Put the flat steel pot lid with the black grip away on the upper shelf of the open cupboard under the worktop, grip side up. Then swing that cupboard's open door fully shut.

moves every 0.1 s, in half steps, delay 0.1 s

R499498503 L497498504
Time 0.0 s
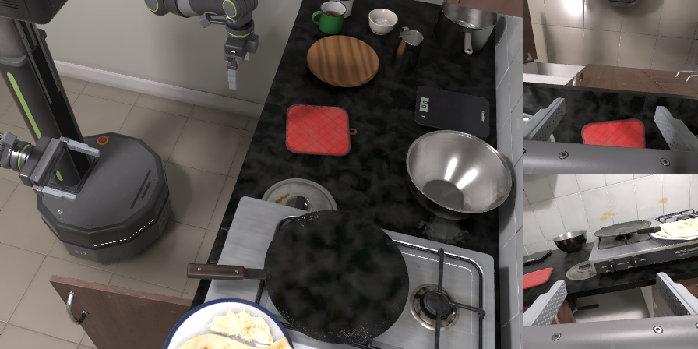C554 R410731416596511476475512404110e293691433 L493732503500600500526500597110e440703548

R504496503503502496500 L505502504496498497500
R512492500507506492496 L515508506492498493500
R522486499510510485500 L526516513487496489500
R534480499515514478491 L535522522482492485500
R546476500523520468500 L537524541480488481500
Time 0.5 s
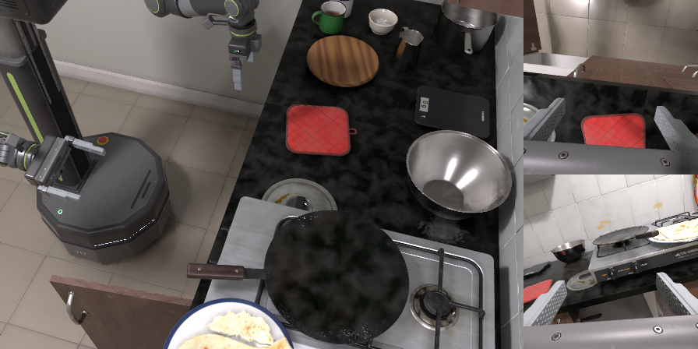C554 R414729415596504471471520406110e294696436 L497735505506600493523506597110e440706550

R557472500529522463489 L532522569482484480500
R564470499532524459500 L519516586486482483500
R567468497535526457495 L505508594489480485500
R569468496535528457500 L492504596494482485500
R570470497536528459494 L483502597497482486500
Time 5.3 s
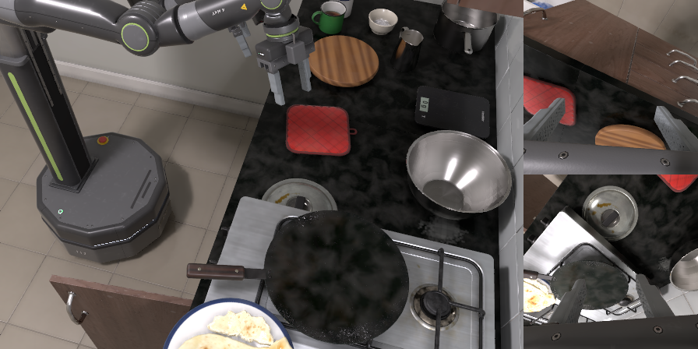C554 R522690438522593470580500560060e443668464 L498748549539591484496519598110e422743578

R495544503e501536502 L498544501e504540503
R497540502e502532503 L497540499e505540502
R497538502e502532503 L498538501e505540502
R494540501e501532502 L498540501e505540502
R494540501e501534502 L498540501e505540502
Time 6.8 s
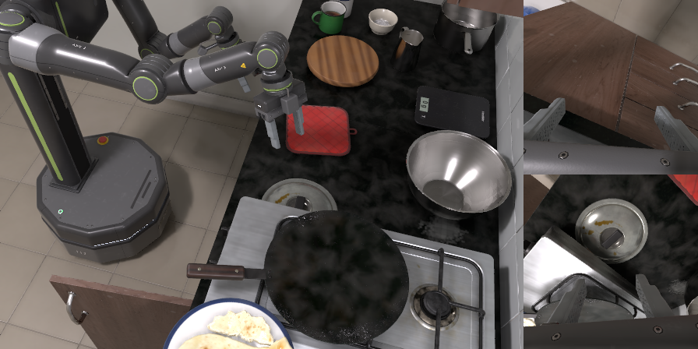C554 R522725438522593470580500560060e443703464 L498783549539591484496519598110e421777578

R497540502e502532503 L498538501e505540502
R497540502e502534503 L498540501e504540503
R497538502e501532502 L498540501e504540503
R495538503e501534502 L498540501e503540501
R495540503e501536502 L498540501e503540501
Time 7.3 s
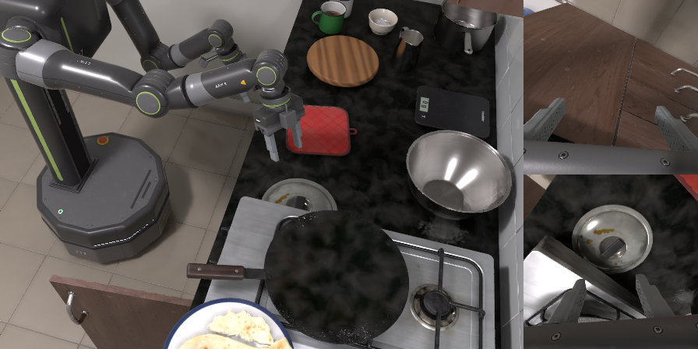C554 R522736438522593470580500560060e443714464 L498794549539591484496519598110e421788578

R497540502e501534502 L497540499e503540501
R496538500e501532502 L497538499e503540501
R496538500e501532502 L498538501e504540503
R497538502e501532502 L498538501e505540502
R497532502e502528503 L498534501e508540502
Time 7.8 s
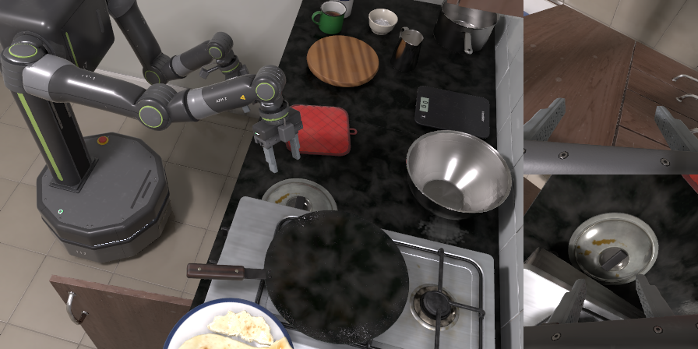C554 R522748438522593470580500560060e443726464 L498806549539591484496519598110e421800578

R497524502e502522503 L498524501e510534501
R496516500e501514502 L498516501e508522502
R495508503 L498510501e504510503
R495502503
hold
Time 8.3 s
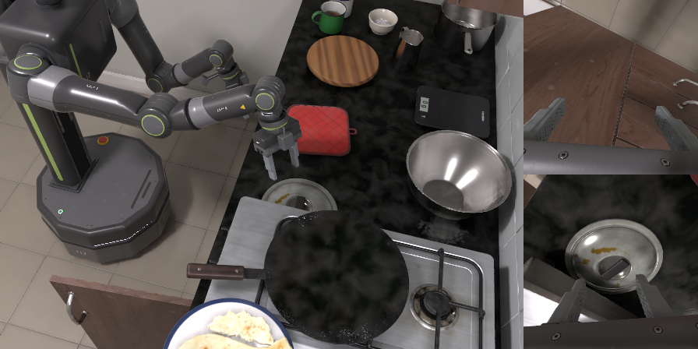C554 R522754438522593470580500560060e443732464 L498812549539591484496519598110e422808578

hold
R503508494495500496500
R508516486489502492500
R517526477484504488500
R523534468479506484500
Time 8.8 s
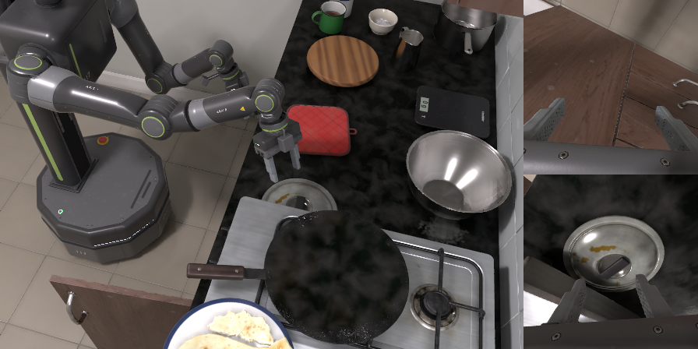C554 R523756437525591466580500560060e443735464 L498812549539591484496519598110e422808578

R525538463474506482500
R526538465473506481500
R522538469477506483500 L498498501
R518538474481504487500
R511534482488502491500
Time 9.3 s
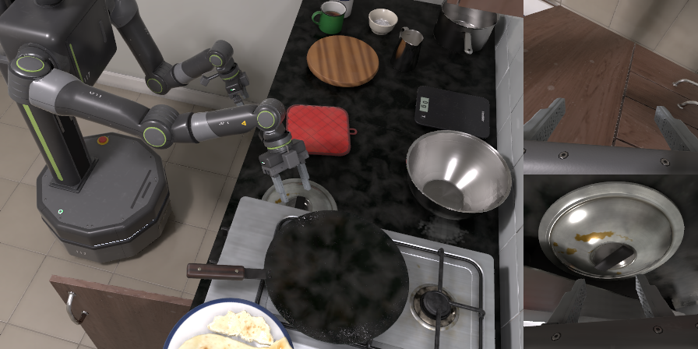C554 R531766427535577446584500555060e442745466 L498812549539591484496519598110e422808578

R506530490
R502526495498500497500
R498520497
R497512499
hold
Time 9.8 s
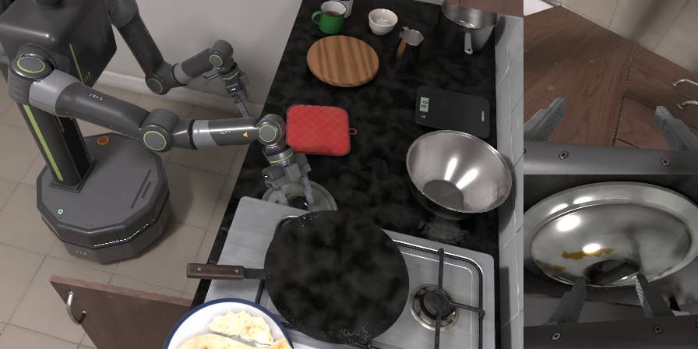C554 R533775424538572442584500554060e441749466 L498812549539591484496519598110e422808578

hold
R497502502500500500468
hold
hold
hold
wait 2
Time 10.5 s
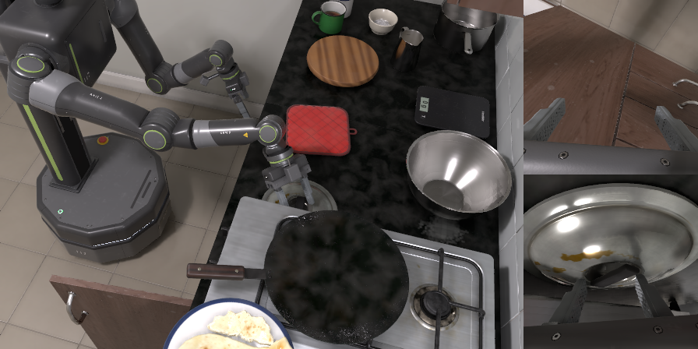C554 R533775424538572441584500554052e441748467 L498812549539591484496519598110e422808578

R494502501
R494508501501500502497
hold
hold
hold
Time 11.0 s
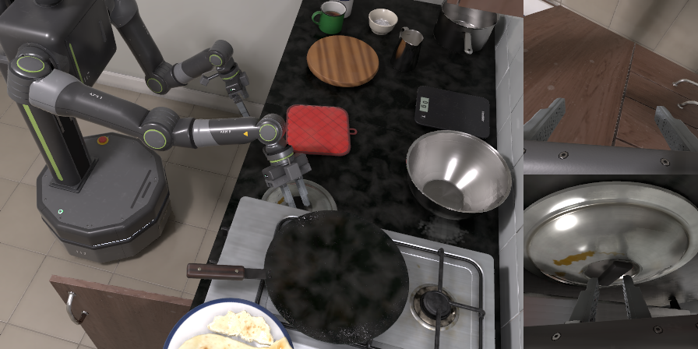C554 R534774424538571441585500553029e441748467 L498812550539591484496519598110e422808578

R496514500
R496520500501498502490
R496520500501498502490
R495528498504498503493
R495528498505500504500
hold
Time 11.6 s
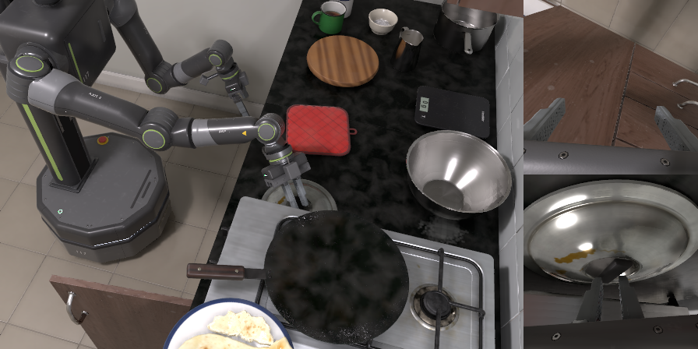C554 R534773424539570440584499554019e441749467 L497812550539591484496519598110e422807578

hold
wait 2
R498512501
R498498501504500503529
R499494498
R499490498503502501500
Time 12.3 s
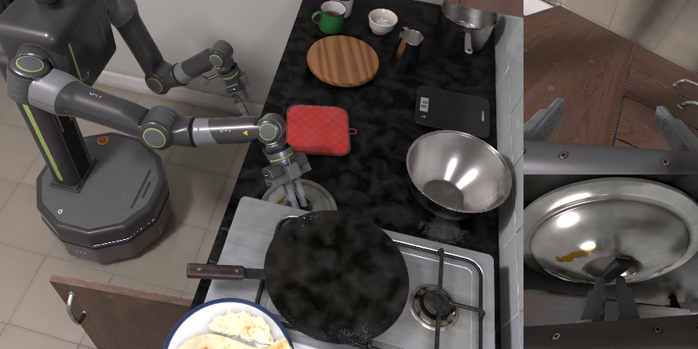C554 R533773424537571441585500553012e441747467 L498813550539591484496519598110e422808578

R496490497
hold
R494496501
hold
hold
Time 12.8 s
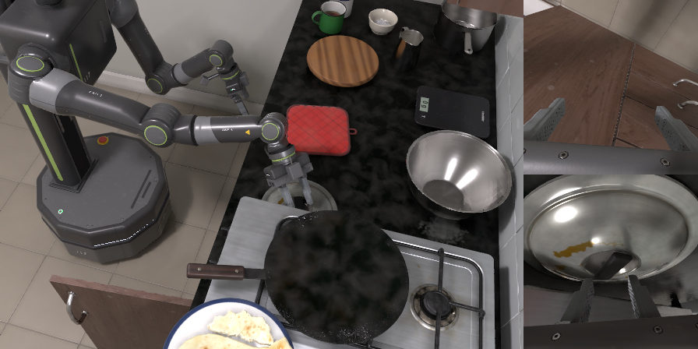C554 R534772423537572441585500553042e442744467 L498812549539591484496519598110e422808578

hold
R495506503
R493514504497502499500
R493518504
R493516504
hold
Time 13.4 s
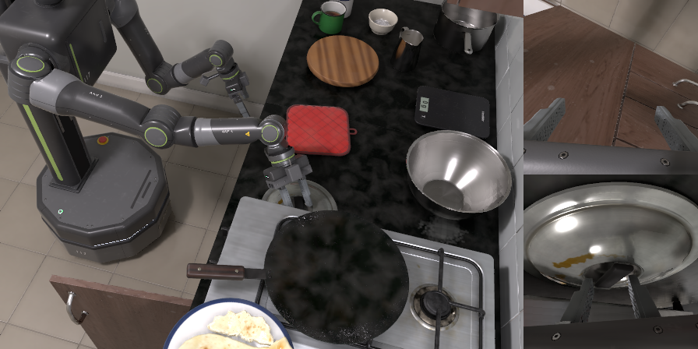C554 R534775423536571440585500552042e442746467 L498812549539591484496519598110e422808578

hold
hold
R494504501500500500484
hold
hold
R494502501503500501500
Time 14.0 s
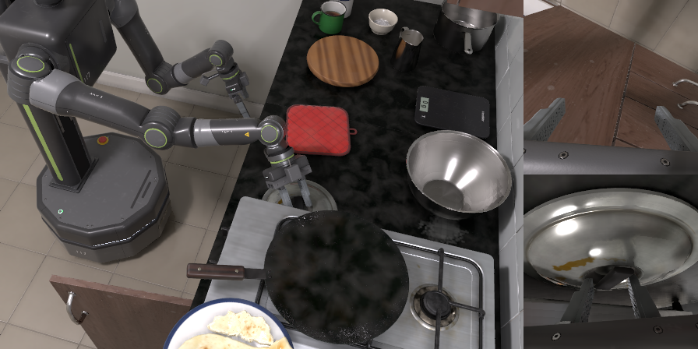C554 R534775424537571440585500552042e442747468 L498812550539591484496519598110e422808578

hold
hold
R495502498
R495504498
R495504498500500500490
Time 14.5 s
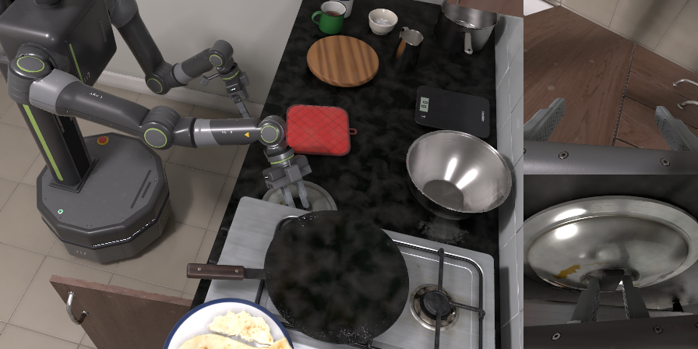C554 R534776424536572440585500552027e442747467 L498812549539591484496519598110e422808578

R496504500500500500490
R496504500500500500490
hold
hold
R496502500500498500490
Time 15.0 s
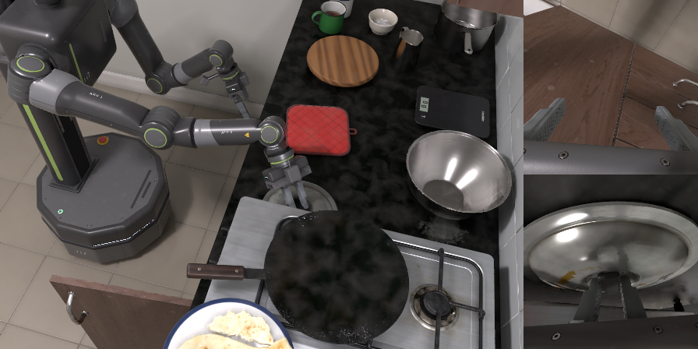C554 R534776424536571440586500552023e442748468 L498812550539591484496519598110e422808578

hold
hold
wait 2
R499494514501498502500
R504486532501494502500
R512480553500486500500
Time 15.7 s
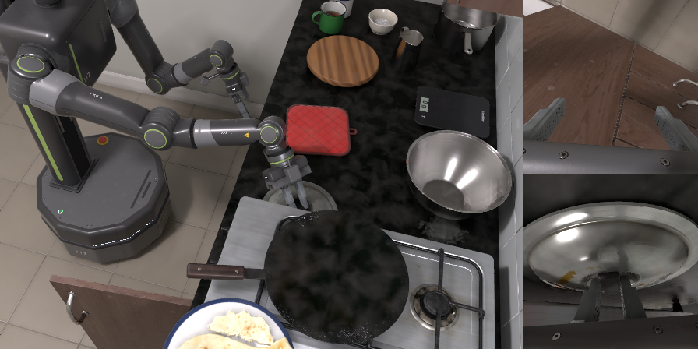C554 R534776425537572441585500552022e442748468 L498812549539591484496519598110e422808578

R511474565499482498500
R500464564500480500500
R484458557500476500500
R467466548500474500500
R453478538500472500500
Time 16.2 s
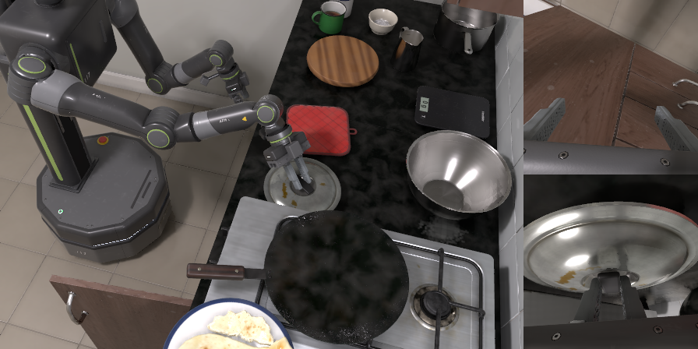C554 R535769440546572448575500567022e441754472 L498812550539591484496519598110e422808578

R443484532500470500500
R432490529498468501500
R421494526498466501500
R410496523500464500500
R401498517500462500500
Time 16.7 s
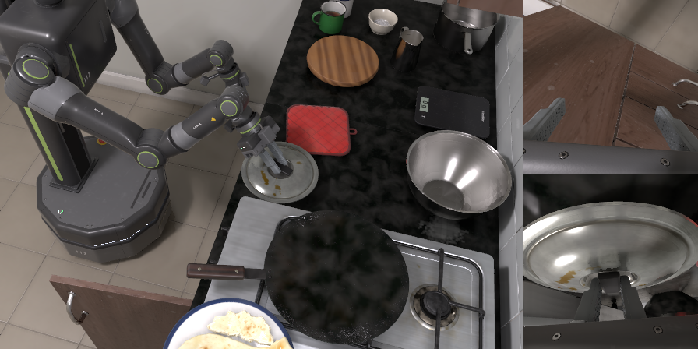C554 R519765450560572464552500586022e431774469 L498812549539591484496519598110e422808578

R394502512500464500500
R390504505501468502500
R390506496499472503500
R391506486498478501500
R392508476500486500500
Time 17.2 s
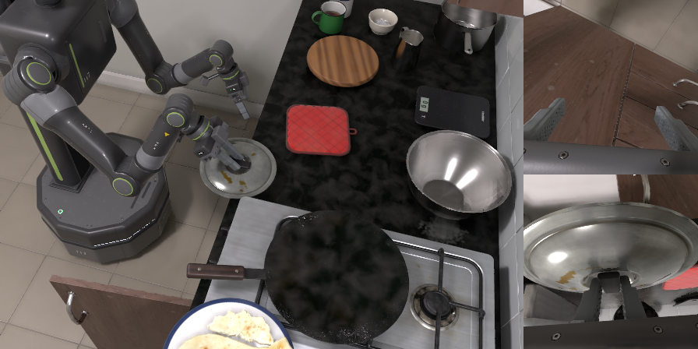C554 R491766452568571484522501597022e414788455 L498812549539591484496519598110e422808578

R393508469501498502500
R395512460501510502500
R403522449500520500500
R414534441500528500500
R438548434501532502500
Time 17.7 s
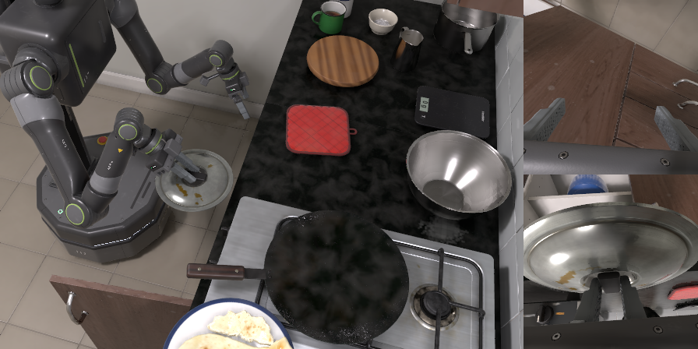C554 R462770443568571483524501597022e388789430 L498812549539591484496519598110e422808578

R460556433500530500500
R478550446500524500500
R489532465500516500500
R496514484
R498502497
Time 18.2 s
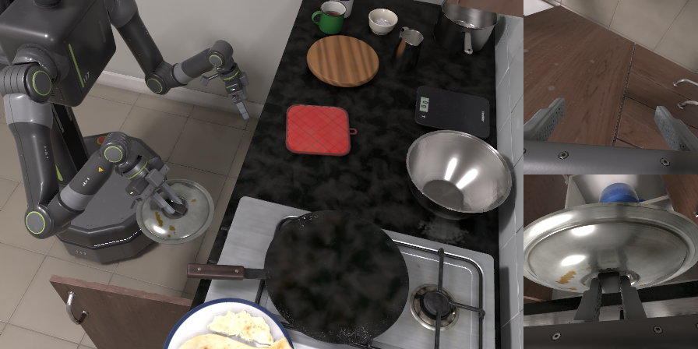C554 R452783427562572468547500589022e367790424 L498812549539591484496519598110e422807578

hold
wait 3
R501496502
hold
R501496502
hold
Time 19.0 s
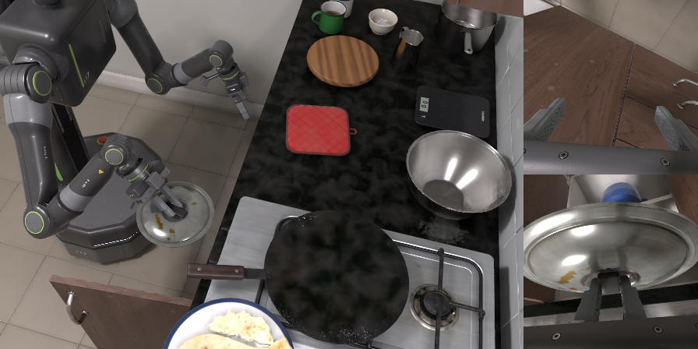C554 R453783426561572467547500588022e367790424 L498812549539591484496519598110e422807578

hold
hold
R499502503 L498504501
R499510503e505518504 L498512501e503514501
R497520502e505528502 L499522503e504524500
R498528501e504534500 L499530503e505532502
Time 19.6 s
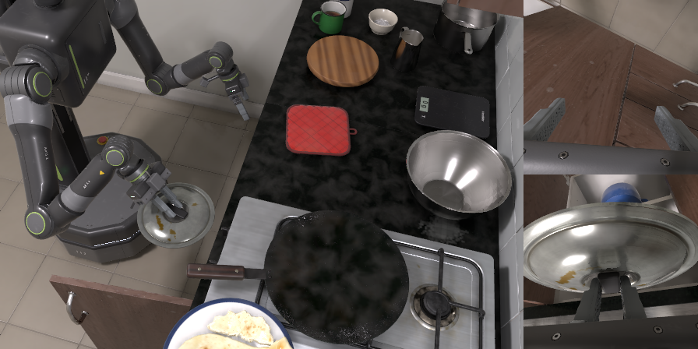C554 R453785427561572467547500588022e367792424 L497815549539591484496519598110e422809578

R499536503e502540503 L498536501e503538501
R499544503e499548507 L498546501e498542501
R498548501e498550508 L498550501e497542502
R498542501e500546504 L499544503e498542501
R497540502e502546503 L499542503e501540502
